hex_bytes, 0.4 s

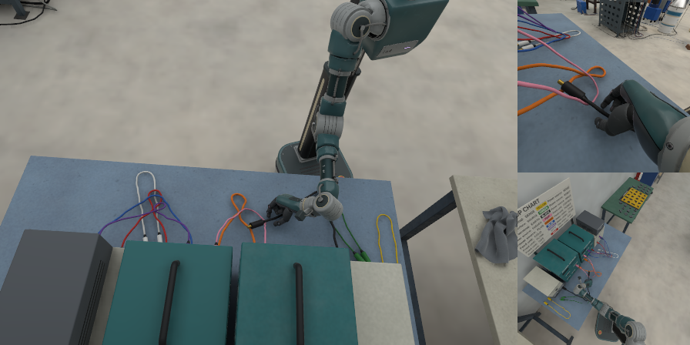R 136 1089 426, -40 87 -30, -59 1 81, 11, tips 15 28 124, 15 66 126, 6 44 75, -10 40 66, -21 39 60. Base. Camera 1108, 7 87 49, 100 -8 0

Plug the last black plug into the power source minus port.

800800800800800800FE4802846800810796802800800800800800800800800800800800800
